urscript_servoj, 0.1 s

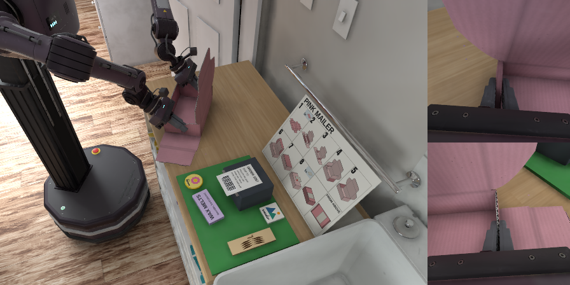R joints 92 19 -135 103 -32 -56 -17, 542 -82 39, 76 1 -65, 1 -100 -1, 2. L joints 78 39 -110 102 -36 -50 -44, 563 126 48, 66 1 -75, 1 -100 0, 10. Torso joints 749. Base. Camera 810 -889 885, -13 66 -74, 98 20 0
servoj([1.6075, 0.3245, -2.3605, 1.8021, -0.5585, -0.9781, -0.3047]) # right
rq_move(249) # right
servoj([1.3542, 0.6736, -1.9127, 1.7819, -0.6367, -0.8710, -0.7656]) # left
rq_move(232) # left
set_torso([0.749])
set_base([0.000, 0.000, 0.0000])

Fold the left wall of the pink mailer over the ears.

servoj([1.5952, 0.3135, -2.3673, 1.7901, -0.5570, -0.9882, -0.3063]) # right
rq_move(253) # right
servoj([1.3542, 0.6714, -1.9108, 1.7791, -0.6395, -0.8771, -0.7626]) # left
rq_move(255) # left
set_base([0.000, 0.000, 0.0001])
